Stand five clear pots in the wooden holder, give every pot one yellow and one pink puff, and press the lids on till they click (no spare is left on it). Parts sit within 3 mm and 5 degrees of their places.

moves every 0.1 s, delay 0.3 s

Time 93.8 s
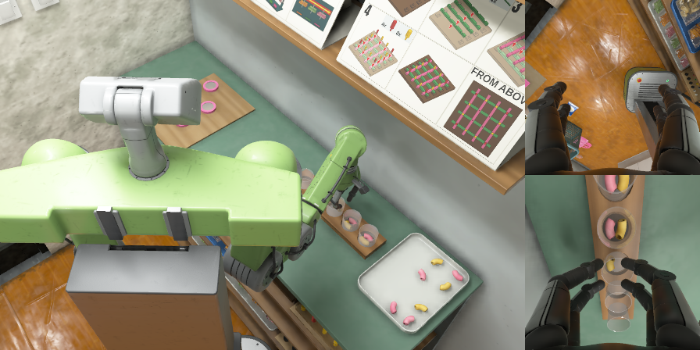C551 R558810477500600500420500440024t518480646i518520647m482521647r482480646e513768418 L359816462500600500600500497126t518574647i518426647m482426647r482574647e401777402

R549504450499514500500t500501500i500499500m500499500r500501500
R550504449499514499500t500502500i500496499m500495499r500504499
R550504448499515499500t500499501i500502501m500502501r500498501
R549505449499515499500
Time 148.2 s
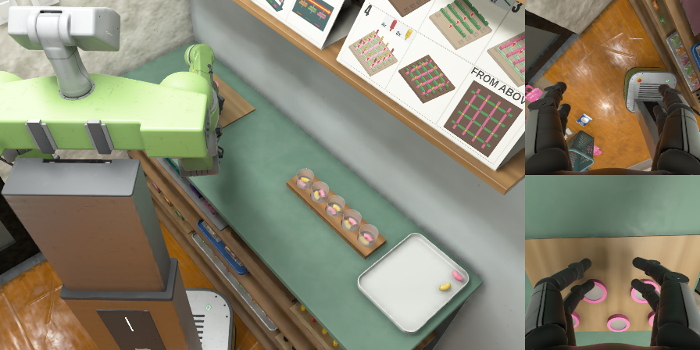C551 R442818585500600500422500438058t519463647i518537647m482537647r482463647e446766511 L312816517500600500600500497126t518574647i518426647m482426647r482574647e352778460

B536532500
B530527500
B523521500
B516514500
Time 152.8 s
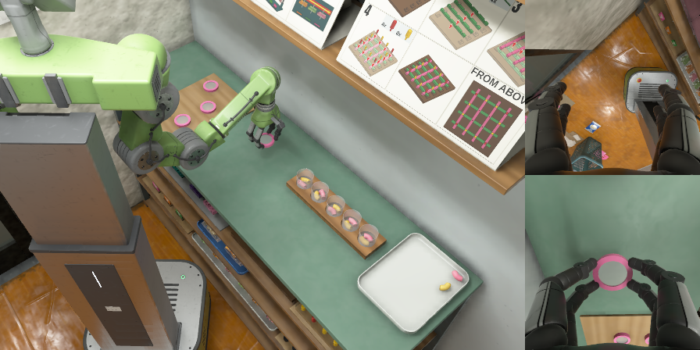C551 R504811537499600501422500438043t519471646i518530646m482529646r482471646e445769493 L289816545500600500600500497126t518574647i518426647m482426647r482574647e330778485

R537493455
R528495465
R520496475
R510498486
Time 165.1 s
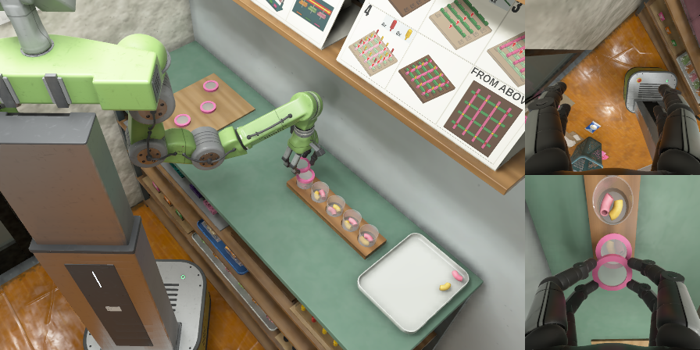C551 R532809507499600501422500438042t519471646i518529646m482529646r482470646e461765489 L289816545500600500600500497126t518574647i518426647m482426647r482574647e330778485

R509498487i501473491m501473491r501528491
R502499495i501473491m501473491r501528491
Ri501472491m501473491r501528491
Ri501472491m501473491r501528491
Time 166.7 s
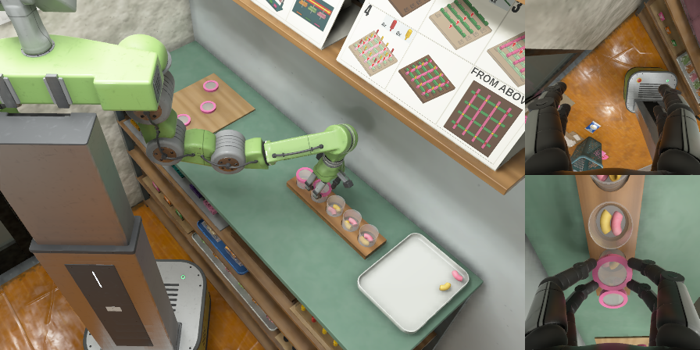C551 R543813491490599512422500437042t519471646i518529646m482529646r482470646e473762483 L289816545500600500600500497126t518574647i518426647m482426647r482574647e330778485

R496500503499500499500i502472491m502473491r502528491
R497500502498500497500i502472491m502473491r502528491
R497501502496500496500i502472491m502473491r502528491
R497502502494500495500i502472491m502473491r502528491
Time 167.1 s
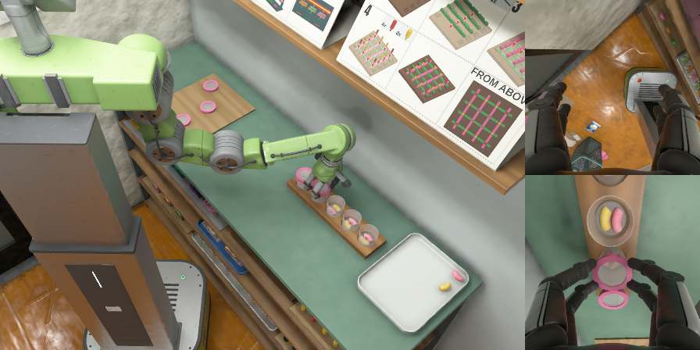C551 R542814493491599511422500438042t519471646i518529646m482529646r482470646e472763484 L289816545500600500600500497126t518574647i518426647m482426647r482574647e330778485

R498503501493500495500t499518495i502472491m502473491r502528491
R499503500494500495500i502472491m502473491r502528491
R499503499496500497500i502473491m502473491r502528491
R500505498i502473491m502473491r502528491
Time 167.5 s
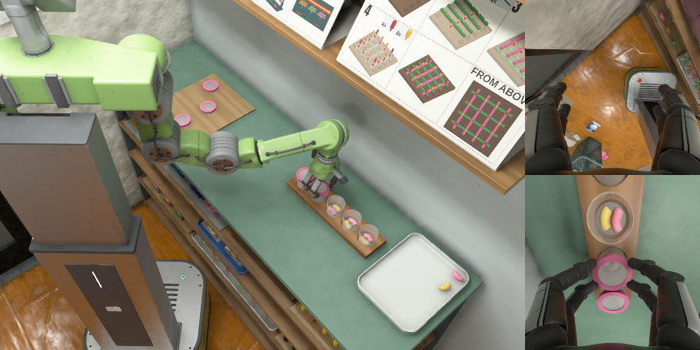C551 R542815493497600504422500438042t519471646i518529646m482529646r482470646e468766485 L289816545500600500600500497126t518574647i518426647m482426647r482574647e330778485

R500508499i502473491m502473491r502528491
R499511499i502473491m502472491r502528491
R499511499i502472491m502472491r502527491
Ri502473491m502473491r502528491
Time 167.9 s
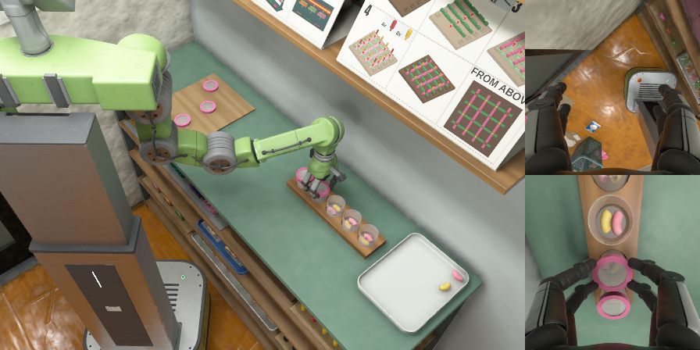C551 R542816493500600500422500438042t519471646i518529646m482529646r482470646e467767486 L288816545500600500600500497126t518574647i518426647m482426647r482574647e330778485

R500510499
hold
hold
R500505498
R500500498t500514496i500479494m500479494r500521494
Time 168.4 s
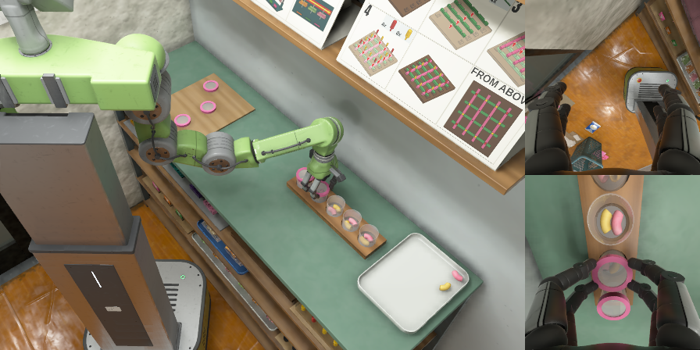C551 R542816493501600500422501438042t519471646i518529645m482529646r482470646e467767486 L288816545500600500600500497126t518574647i518426647m482426647r482574647e330778485

R501500498t500505499i500493499m500493499r500508499
Rt500499500i500501500m500501500r500499500
Ri500501500m500501500
Rt500498500i500501500m500501500r500498500
Rt500498500i500501500m500501500r500498500
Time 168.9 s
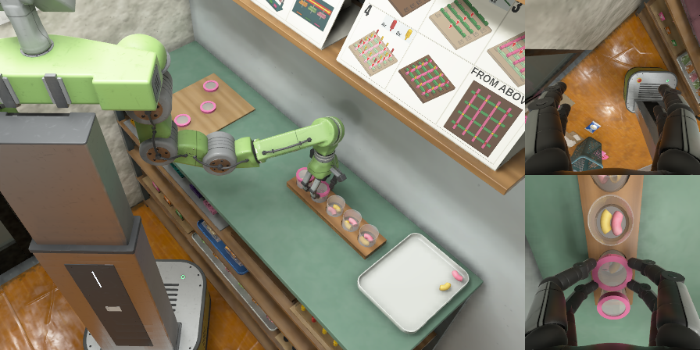C551 R542816493500600500422500437044t519471646i518530646m482530646r482470646e467767486 L289816545500600500600500497126t518574647i518426647m482426647r482574647e330778485

Rt500497500i500502500m500502500r500497500
Rt500497500i500502500m500503500
Rt500499500m500502500
Rm500501500
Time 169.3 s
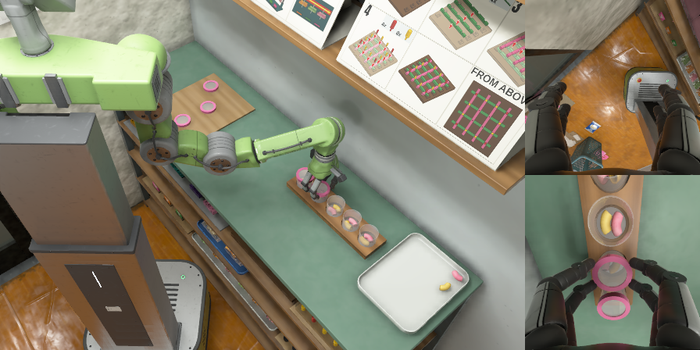C551 R542816493500600500422500438048t519468646i518532646m482532646r482467646e467767486 L289816545500600500600500497126t518574647i518426647m482426647r482574647e330778485

R498497500t499498500i500503500m500503500r500498500
R497489501t499497500i500504500r500497500
R495481505
R488483516i500502501r500498501
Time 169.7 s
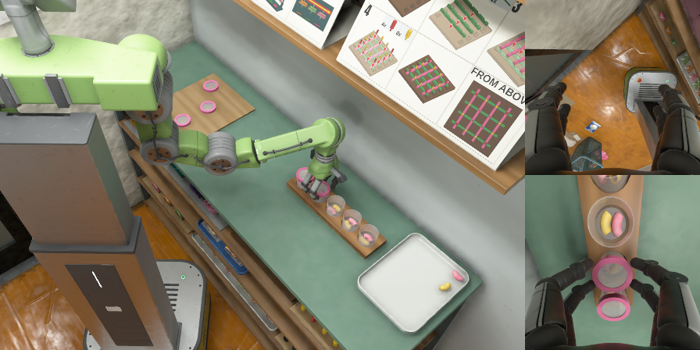C551 R542816493500600500422500438052t519466646i518533646m482534646r482465646e467767486 L289816545500600500600500497126t518574647i518426647m482426647r482574647e330778485

R480490528t500499501m500501501
R471497540
R464501549
R461503553
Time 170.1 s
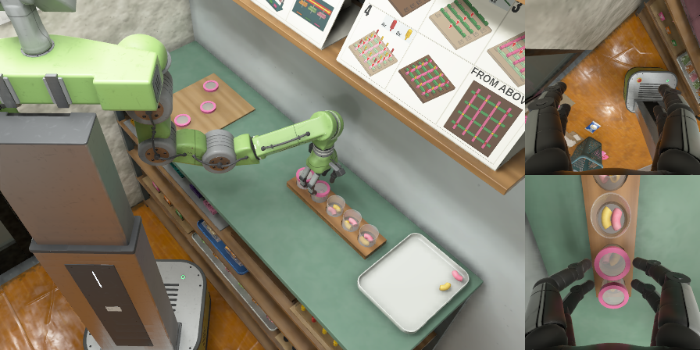C551 R539810497500600500422500438058t518463646i518537646m482537646r482462646e463765488 L289816545500600500600500497126t518574647i518426647m482426647r482574647e330778485

R461503554
R461504554
R460504554
R460503554
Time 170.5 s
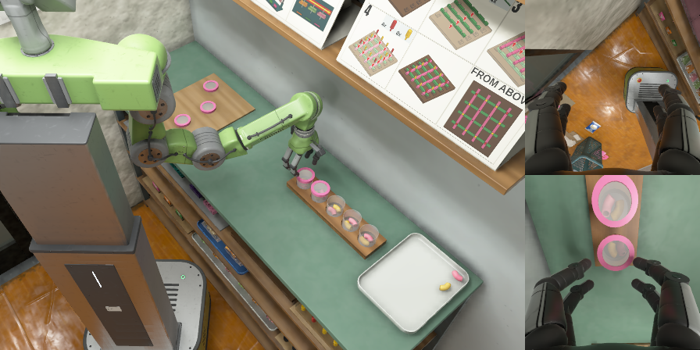C551 R524811518500600499422500438059t518462647i518537647m482537647r482462647e453769493 L289816545500600500600500497126t518574647i518426647m482426647r482574647e330778485

R461503553
R461504554
R461504554
R461503554
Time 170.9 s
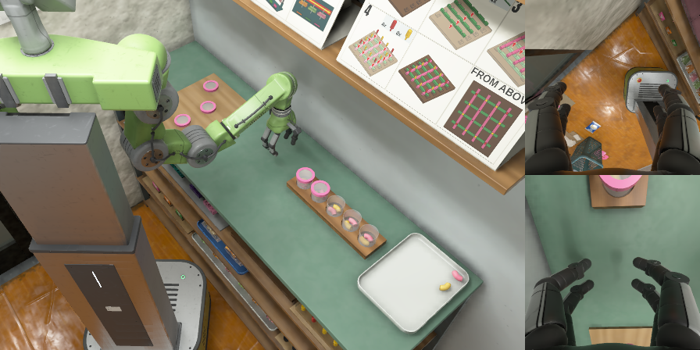C551 R508812541500600499422500438059t518462647i518537647m482537647r482462647e448771498 L289816545500600500600500497126t518574647i518426647m482426647r482574647e330778485

R461503554
R461503554e497497527
R461503554
R461502554
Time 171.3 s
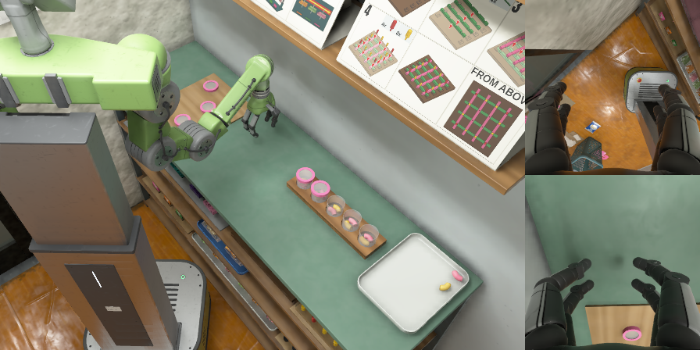C551 R492814564500600499422500438059t518462647i518537647m482537647r482462647e446772507 L289816545500600500600500497126t518574647i518426647m482426647r482574647e330778485

R461502554
R461502554
R461503555
R462503555
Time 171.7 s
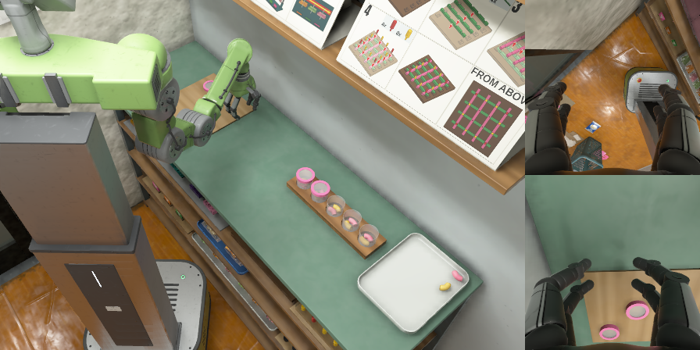C551 R475816587500600499422499438059t518462647i518537647m482537647r482462647e444770521 L289816545500600500600500497126t518574647i518426647m482426647r482574647e330778485

R462502554
R464501549
R468500543
R476500533
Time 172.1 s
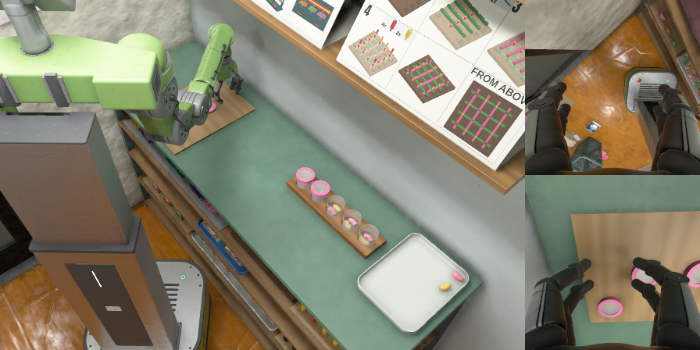C551 R459817610500600498422499438059t518463647i518537647m482537647r482462647e441763539 L289816545500600500600500497126t518574647i518426647m482426647r482574647e330778485

R484499523
R492499511
hold
hold
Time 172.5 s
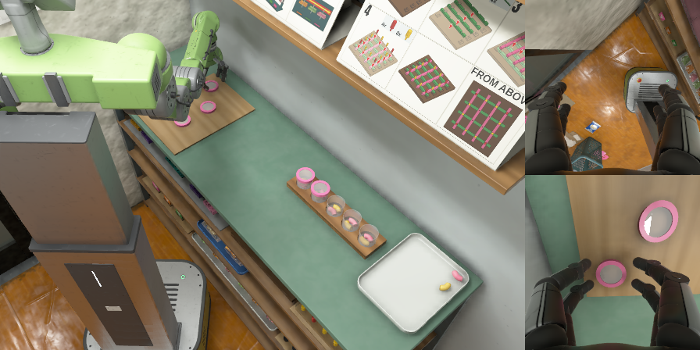C551 R447818627500600498422499438059t518463647i518537647m482537647r482462647e437752552 L288816545500600500600500497126t518574647i518426647m482426647r482574647e330778485

hold
hold
R501509500
R501518500
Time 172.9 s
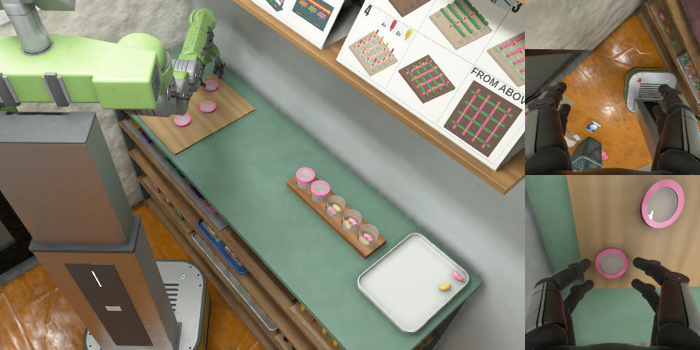C551 R446818629500600500422500438059t518463647i518537647m482537647r482462647e437752552 L288816545500600500600500497126t518574647i518426647m482426647r482574647e330778485

R500520499
R500516498t500503500i500497500m500497500r500503500
R500510498t500509500i500491500m500491500r500509500
R500504499t500512500i500488500m500488500r500512500
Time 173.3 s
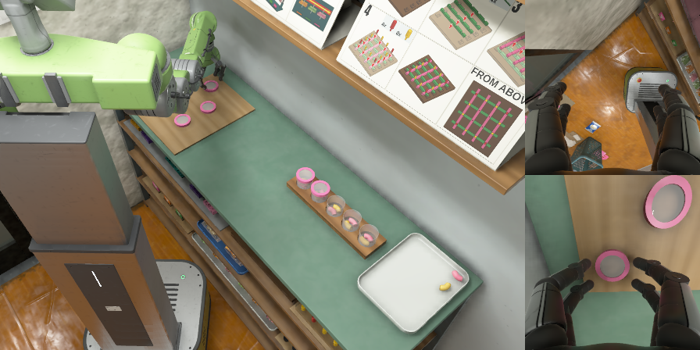C551 R446823629500600499422500437059t518463647i518537647m482537647r482462647e437752553 L288816545500600500600500497126t518574647i518426647m482426647r482574647e330778485

R500502498t500511500i500488500m500488500r500512500
R500502498t500504498i500494498m500494498r500505498
Rt500511496i500482495m500482495r500516495
Rt500519492i500472489m500472489r500527490
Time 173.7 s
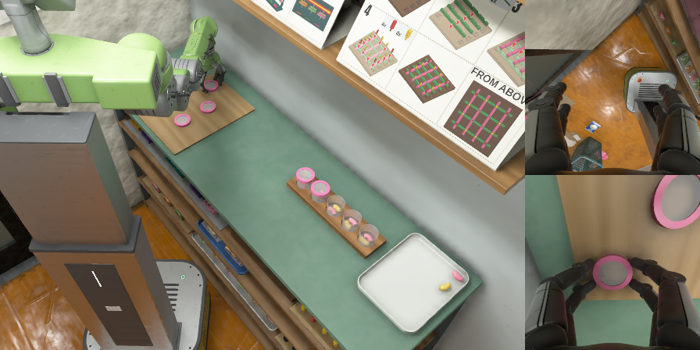C551 R446827629500600500422500438046t518470647i518531647m482531647r482469647e437752553 L288816545500600500600500497126t518574647i518426647m482426647r482574647e330778485

Rt500521493i500470489m500470489r500528490
Ri500471490m500471490
Rr500527491
hold
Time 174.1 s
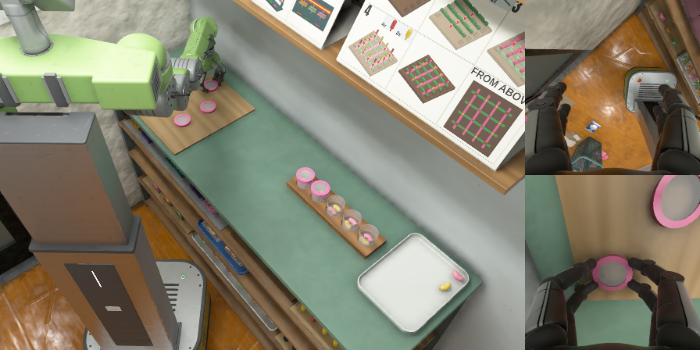C551 R446827629500600500422500438042t519471646i518529646m482529646r482470646e437752554 L288816545500600500600500497126t518574647i518426647m482426647r482574647e330778485

R502500497
R507494489
R514486479
R525483464
R535484450
R539489443
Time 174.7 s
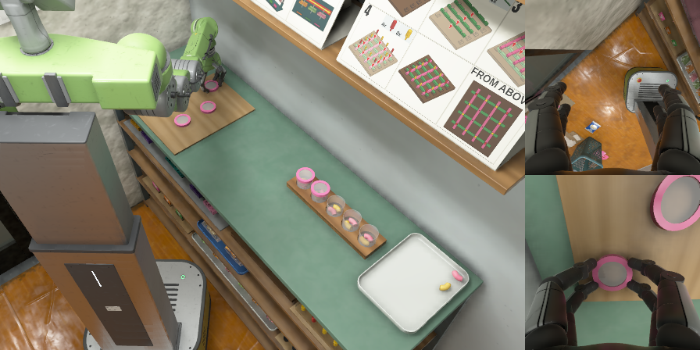C551 R448826627500600500422500438042t519471646i518529646m482529646r482470646e438757549 L288816545500600500600500497126t518574647i518426647m482426647r482574647e330778485

R541491442
R541492442
R541493443
R541493443
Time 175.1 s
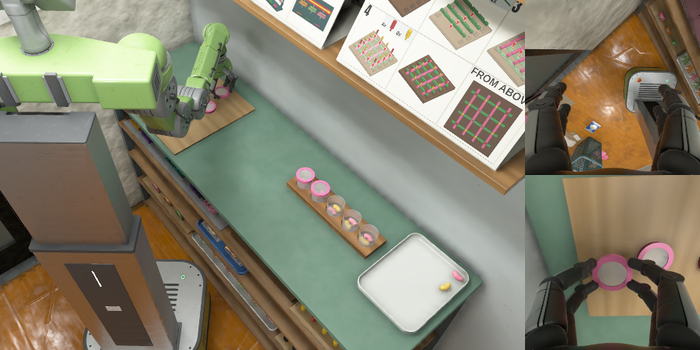C551 R462820607500600501422501438042t519471646i518529646m482529646r482470646e443769530 L289816545500600500600500497126t518574647i518426647m482426647r482574647e330778485

R541493442
R541493442
R541493442
R541493442
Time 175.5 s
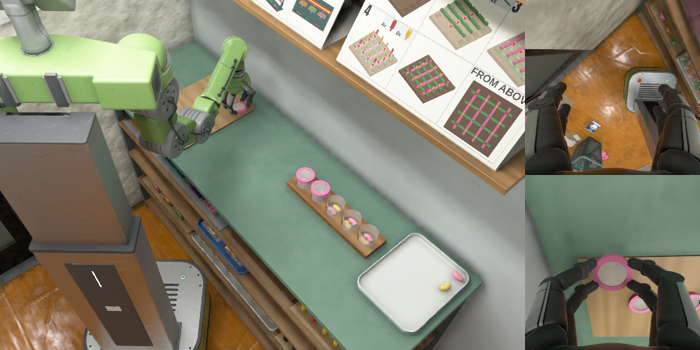C551 R479817583500600501422500438042t519471646i518529646m482529646r482470646e445773514 L289816545500600500600500497126t518574647i518426647m482426647r482574647e330778485

R541492442
R541492442
R541493442
R541493442
